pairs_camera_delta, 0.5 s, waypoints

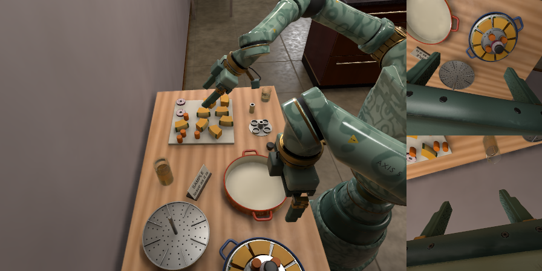R 11 -130 784, -59 52 62, -3 75 -66, 82. L 171 113 519, 6 66 75, 1 75 -67, 110. Base. Camera 867, -7 -66 -75

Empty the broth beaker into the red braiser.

R: position x=+0 y=+0 z=+0 | L: position x=+0 y=+0 z=+0 | base forward=+58 left=-56 turn_left=+7.0
